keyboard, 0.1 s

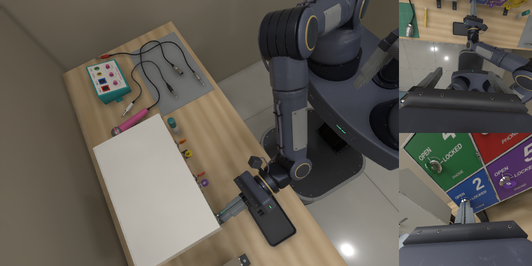R -9 643 44, -81 18 -55, -42 48 77, 1. L 229 294 147, 0 100 0, -48 0 88, 110. Camera 1563, -11 91 40, 99 11 0

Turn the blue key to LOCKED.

R> k10 l6 x1
